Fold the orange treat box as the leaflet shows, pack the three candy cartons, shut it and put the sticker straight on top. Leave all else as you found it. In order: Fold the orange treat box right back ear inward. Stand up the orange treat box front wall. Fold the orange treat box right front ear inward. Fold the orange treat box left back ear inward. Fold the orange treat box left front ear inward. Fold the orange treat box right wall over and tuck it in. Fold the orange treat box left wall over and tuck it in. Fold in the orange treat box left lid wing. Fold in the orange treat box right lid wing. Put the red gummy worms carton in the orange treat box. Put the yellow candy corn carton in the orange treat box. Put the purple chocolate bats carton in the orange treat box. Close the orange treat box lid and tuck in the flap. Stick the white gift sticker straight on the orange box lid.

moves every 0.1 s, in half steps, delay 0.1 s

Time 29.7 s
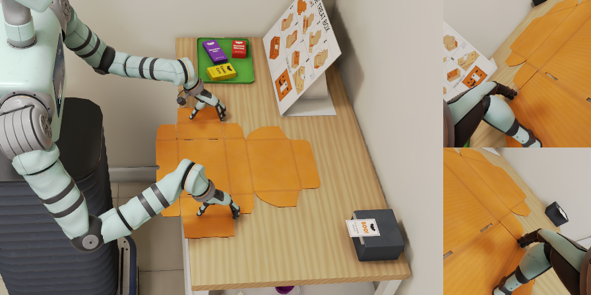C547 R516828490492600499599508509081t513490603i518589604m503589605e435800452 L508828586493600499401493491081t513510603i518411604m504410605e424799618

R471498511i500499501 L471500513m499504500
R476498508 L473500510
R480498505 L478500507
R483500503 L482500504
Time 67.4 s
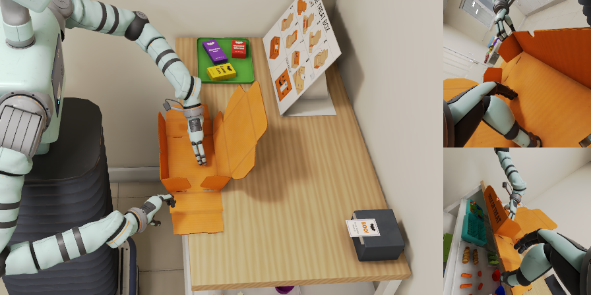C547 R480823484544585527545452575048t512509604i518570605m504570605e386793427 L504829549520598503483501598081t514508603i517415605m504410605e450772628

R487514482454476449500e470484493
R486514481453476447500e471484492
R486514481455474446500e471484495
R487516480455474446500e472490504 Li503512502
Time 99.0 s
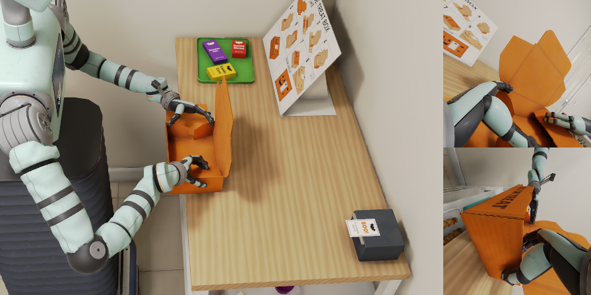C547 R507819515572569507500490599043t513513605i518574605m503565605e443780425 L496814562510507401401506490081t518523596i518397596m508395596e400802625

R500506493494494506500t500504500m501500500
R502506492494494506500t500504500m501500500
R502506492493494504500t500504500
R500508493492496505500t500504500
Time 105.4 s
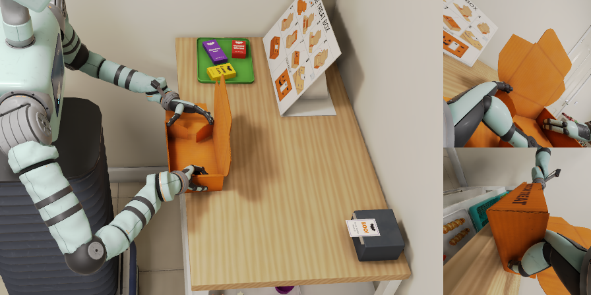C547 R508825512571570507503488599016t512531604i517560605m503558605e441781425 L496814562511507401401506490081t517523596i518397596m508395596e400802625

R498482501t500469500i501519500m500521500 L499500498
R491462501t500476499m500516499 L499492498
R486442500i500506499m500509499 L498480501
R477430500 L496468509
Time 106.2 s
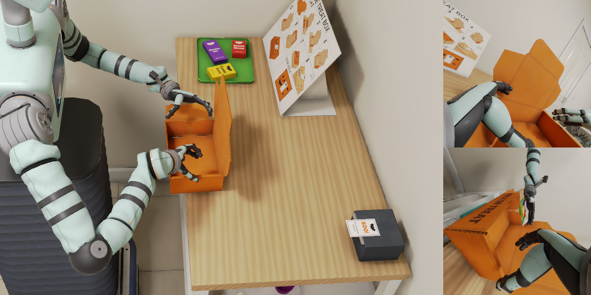C547 R500808518558581506502492600067t513500604i518579605m503579605e450772425 L494808567508524403402522497081t513525595i517396595m504396596e400797634

R478502563483492564500e593454567 L484496531558514452500
R493536549489494547500 L480494529558514452500
R507568534494496528500 L477494528559514454500
R512578519498498513500 L475496525560514453500
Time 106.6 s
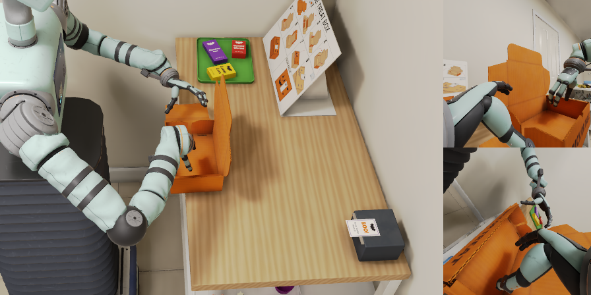C547 R497815528527596499499501600067t513500604i518579605m503579605e463768435 L491809574513557419414548520081t513525595i517396595m504396596e399792640

R511572510 L476498522558514452500
R507556503 L476502518558514452500
R500538500 L471508513559514454500
R499520498 L468512513559514454500
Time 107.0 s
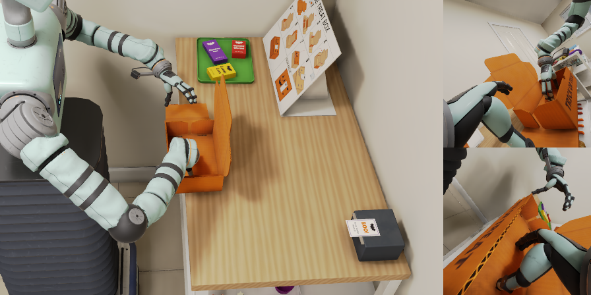C547 R499828531524597501499500600066t513500604i517578605m503579605e462775442 L485810580534581453442558557081t513525595i517396595m504396596e393786646

R501520497 L470516512559514454500
L472516512557514455500
L473516514557514455500e451504490
L473518514558514452500e446508484
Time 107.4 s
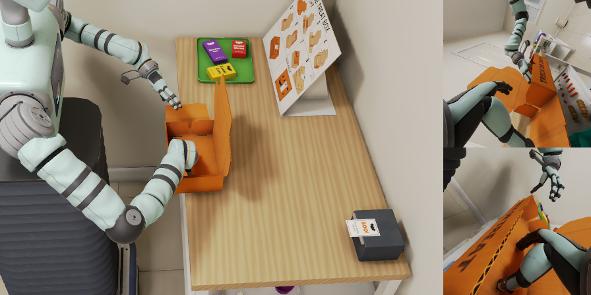C547 R498828531524597502499499600067t512499604i515578605m503579605e462775442 L479814584560578485468541585081t513525595i517396595m504396596e384786646

Rt501500501i503502501 L471520513558514452500
L471520513559512454500
Ri504502500 L476518515554512457500
Ri504503500 L486512508534508474500
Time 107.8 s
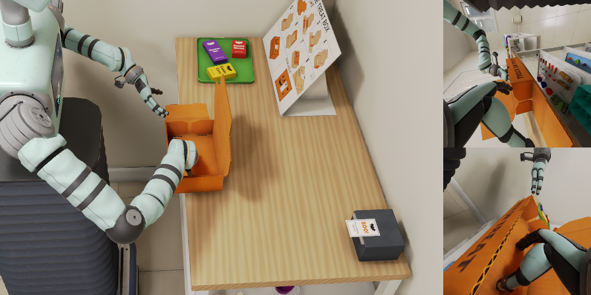C547 R498828531524597502499499600066t512500605i516578606m503579605e462775441 L474817587582557505485512598081t513525595i517396595m504396596e374786643

L498504504512502493500
Rt501504500i502499500m500498500
Rt501509501i502496501m500497500
Rm500497500
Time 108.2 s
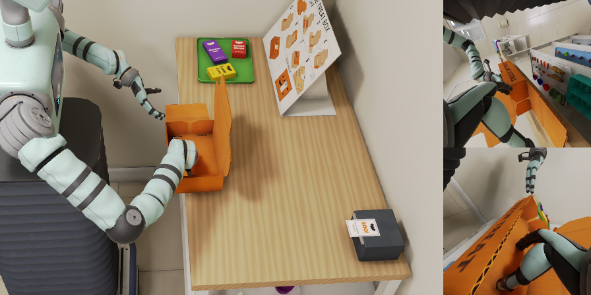C547 R498828531524597501499499600066t512500605i516578605m503578605e462775442 L473818588586550509488503599081t513525595i517396595m504396596e371786642

Rt501508501i502496501
Rt501506500i502497500m500501500
Rm500501500 L506498501
Rt501505500i502498500
Rt501504501
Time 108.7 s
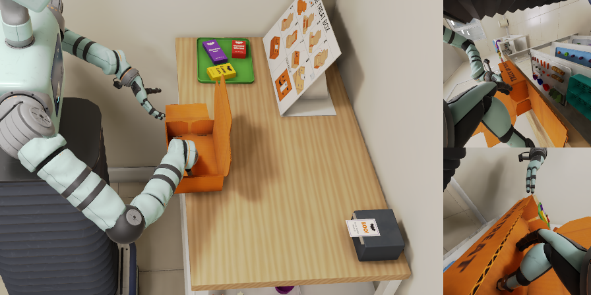C547 R498828531524597501499499600065t512500605i516578605m503577605e462775442 L473818589586550509488503599081t513525595i517396595m504396596e371786642

Rt501503501i502499501m500501500
Rt501503500
Rt501502500 Li500501501
Lt500497503i500504504m500502502
Lt501493506i500509507m500506505
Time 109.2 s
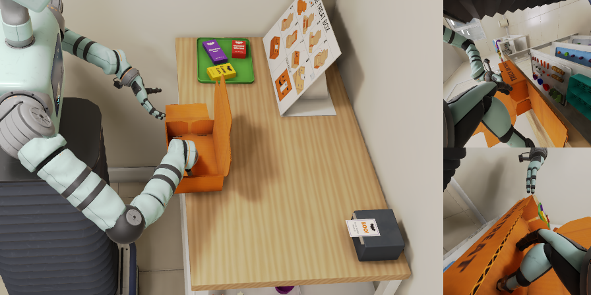C547 R498828531524597501499499600066t512500604i516578605m503578605e462775441 L473818588586550509488503599081t513524595i517397596m504396597e371786642

Lt500488507i500511507m500511507
Lt501489506i500512506m500512507
Lt500492503
hold
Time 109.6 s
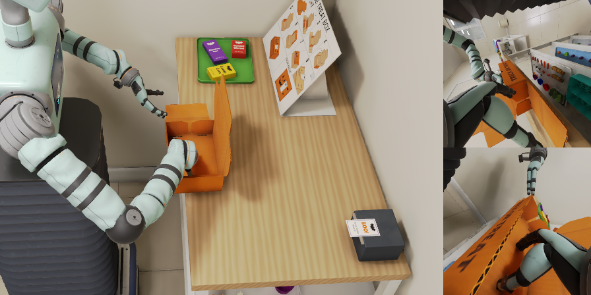C547 R498828531524597502499499600066t512500604i515578605m503578605e462775441 L473818589586550509488503599081t513513602i517410604m504408605e371786642

hold
hold
Ri502500500
Rm500501500
Rt501501500
hold
hold
hold
hold
Ri502501500
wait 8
L487520520505502492500t500491502i500506501m500504500
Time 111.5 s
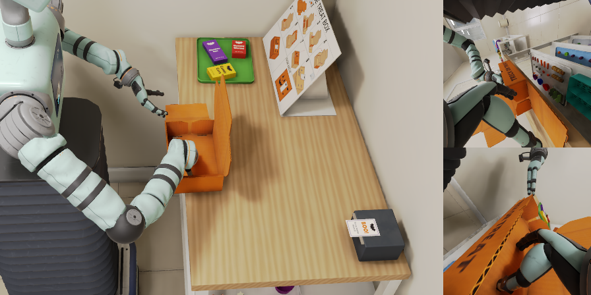C547 R498828531524597501499499600067t512499604i516578605m503579605e462775442 L473818589586550508488503599081t513511603i517411604m504410605e371786642

L468542539508502486500t500486502i500512501m500509500
L460550549508502483500t500484501i500514501m500512500
L463552547509504485500t499487500i500512500m500512500
L485566533506502491500t499497500i500504500m500512500
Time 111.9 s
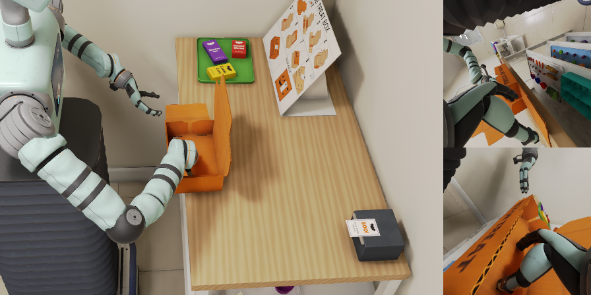C547 R498828531524597501499499600067t512499604i515578605m503579605e462775442 L466826597591540509490499600062t513496605i517424605m504420605e369774651

L511578517t500497500i500504500m500505500
L540556508t500498500m500505500
L564524508t500494500i500504500m500501500
L572506507t500499500i501501500m500502500
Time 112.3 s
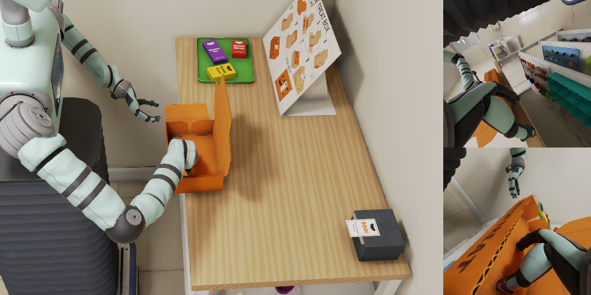C547 R498828531524597501499499600067t512499604i515578605m503579605e462775442 L470839601592537510491497600051t513492605i517429605m504428605e380779651

L565496507t500494500i500504500m500503500
L539466509t500501500i501500500m500501500
L514434510
R502518496 L508420505498500504500i500499500
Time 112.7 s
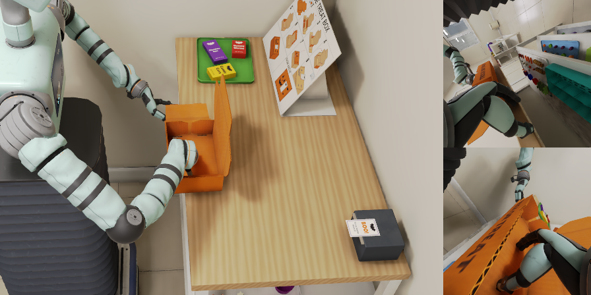C547 R498828531524597501499499600067t512499604i516578605m503579605e462775442 L481835603592538510491497600046t513489605i518431606m504430605e385776654

L514416496495498508500
L520412478491494515500m499500500e481512488
L522414460485492521500e488540470
L523432453485494521500e506552464
